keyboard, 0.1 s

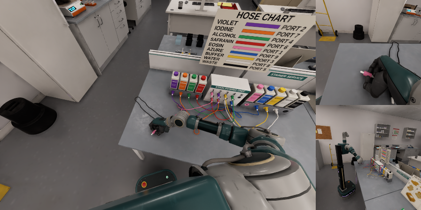R -25 691 254, -29 89 -35, -75 1 66, 1, tips 18 35 106, 18 57 107, 6 44 69, -10 40 62, -21 40 56. Base. Head -15 56. Camera 1515, 0 83 56, 100 0 0

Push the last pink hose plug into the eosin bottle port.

> r12 x1 thumb -1 -5 3 index -1 4 3 middle 0 0 -1 ring 0 0 -1 little 0 -1 -1
